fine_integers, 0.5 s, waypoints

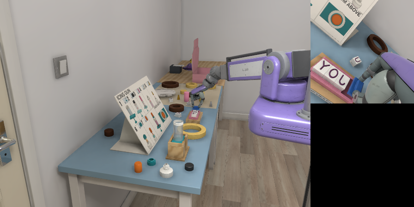R 534 -317 72, 0 1 -100, 98 22 0, 5, tips 15 29 122, 16 64 123, 7 33 70, -8 28 64, -17 31 56. Base. Camera -1 1124 597, 47 -83 -32, -87 -49 -2
53377,-31679,7204,-19580,-24513,-109,476,1503,2878,12196,1551,6425,12251,684,3283,7011,-832,2843,6411,-1727,3142,5606,0,0,0

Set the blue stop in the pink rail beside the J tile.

53481,-30960,6247,-19310,-23855,1382,0,1646,4520,11672,1709,5092,11980,681,3300,6927,-866,2850,6290,-1655,3115,5731,5,4,0
